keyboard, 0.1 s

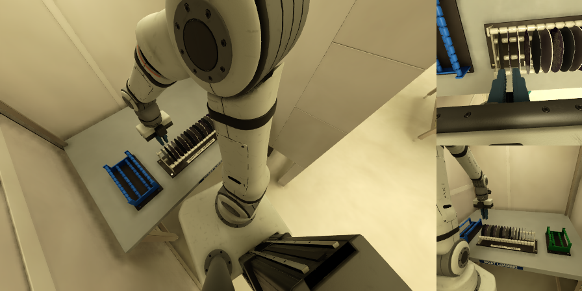R -225 493 343, -1 100 0, 68 1 74, 9. Camera 682, 0 84 55, 100 0 0

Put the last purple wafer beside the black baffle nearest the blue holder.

> d2 r15 s3 z40
